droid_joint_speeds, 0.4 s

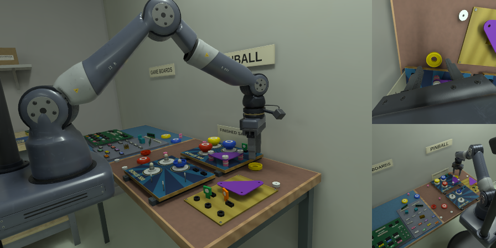R joints 22 61 60 0 60 46, 597 -214 46, 0 0 -100, -93 -38 0, 57. Torso joints 495. Base. Camera 8 -665 312, 56 80 -21, 80 -59 -9

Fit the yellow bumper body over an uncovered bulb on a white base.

[0.00, 0.05, 0.01, 0.00, -0.07, 0.30, 0.48, 0.000, 0.000, 0.000, 0.000]
